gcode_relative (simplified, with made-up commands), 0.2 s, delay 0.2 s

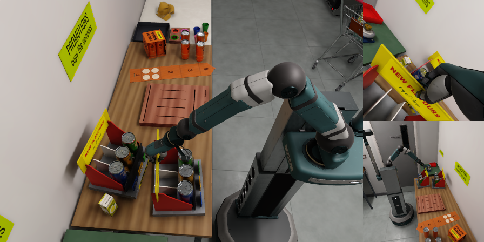R 47 -622 1176, -9 -4 -100, 8 -100 4, 1, tips 15 38 124, 24 55 125, 7 54 124. Base. Camera 587 -505 2110, -62 -2 -78, -2 100 -1

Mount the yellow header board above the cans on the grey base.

G91 G1 X0.0 Y0.2 Z1.0 A0.0 B0.0 C0.0 S8.6
M100 (thumb) -0.1 -4.9 0.3
M100 (index) 0.2 4.7 0.3
M100 (middle) 0.3 4.7 0.4
